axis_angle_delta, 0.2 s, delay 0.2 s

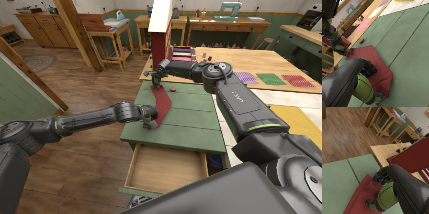R 708 -183 815, -3 0 -100, 100 9 -3, 56, tips 15 9 124, 21 78 125, 4 81 125, -12 79 122, -28 82 109. L 422 -74 816, 3 -4 -100, -66 75 -4, 56, tips 15 -10 124, 21 -81 125, 4 -81 125, -13 -80 122, -27 -80 109. Base. Head -18 49. Camera 97 -24 1306, 63 -20 -75, -30 -95 0

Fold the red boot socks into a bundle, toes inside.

right position: -0.4 -0.1 -0.3; rotation: -0.37 0.91 0.21 0.2; gripper: 4.2; thumb: 0.0 0.7 0.0; index: 0.0 -0.7 0.0; middle: 0.0 -0.8 0.0; ring: 0.0 -0.8 0.0; little: 0.0 -0.9 0.0
left position: 0.2 -0.2 -0.5; rotation: 0.70 0.69 0.18 0.3; gripper: 3.5; thumb: 0.0 -0.6 0.0; index: 0.0 0.7 0.0; middle: 0.0 0.6 0.0; ring: 0.0 0.8 0.0; little: 0.0 0.8 0.0
base: 0.0 0.0 0.0
